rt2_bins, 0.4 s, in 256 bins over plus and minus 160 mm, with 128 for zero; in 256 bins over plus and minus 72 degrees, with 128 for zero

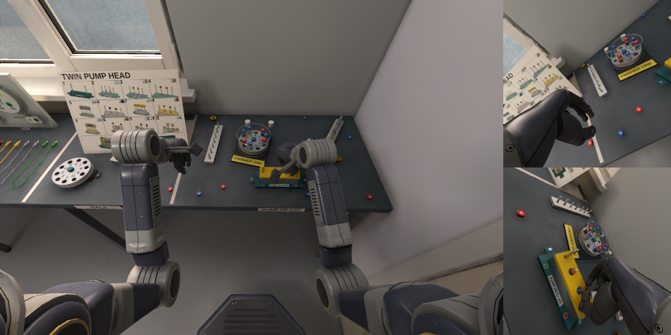R 545 -120 69, 10 -18 -98, 87 49 0, 2, tips 18 34 107, 19 56 108, 7 45 65, -10 42 58, -22 41 53. L 502 207 134, -1 0 -100, -100 0 1, 14, tips 15 -32 125, 24 -61 126, 6 -62 126, -10 -40 66, -21 -39 59. Base. Head 0 52. Camera 108 0 636, 61 0 -79, 0 -100 0

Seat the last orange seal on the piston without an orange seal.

0 128 128 118 128 128 128 255 128 129 128 128 128 128 128 128 127 128 128 127 128 128 128 128 128 128 128 128 128 219 128 128 128 128 128 128 128 128 128 128 128 128 128 128 128 128 128 128 128 128
